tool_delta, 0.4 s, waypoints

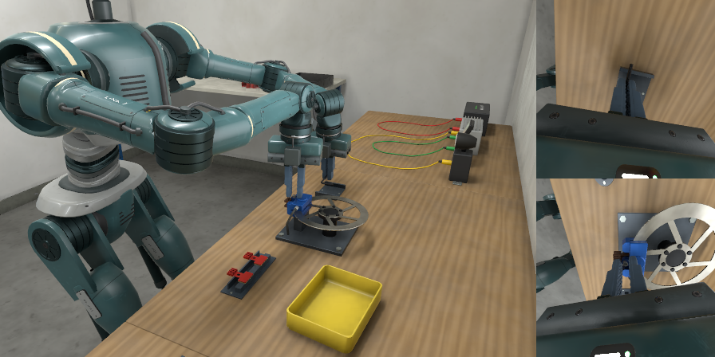R 58 383 824, 0 100 -1, 97 0 -22, 13. L 163 431 1037, 7 98 16, 90 1 -44, 3. Base. Camera 476, 0 39 92, 100 0 0

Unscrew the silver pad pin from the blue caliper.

R500500501500500500500 L501500502499501500497 B500500500
